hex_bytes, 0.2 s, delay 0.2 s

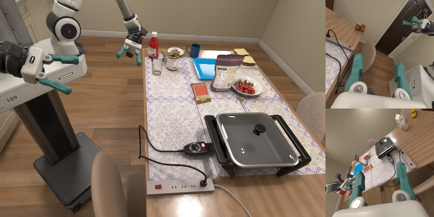R -206 287 383, 93 34 14, 0 37 -93, 72. L -104 411 683, -6 16 -99, -94 -34 0, 72. Camera 773, 6 71 70, 100 -9 0

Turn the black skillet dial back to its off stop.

79082E82880080080000078C7D9813800800800000
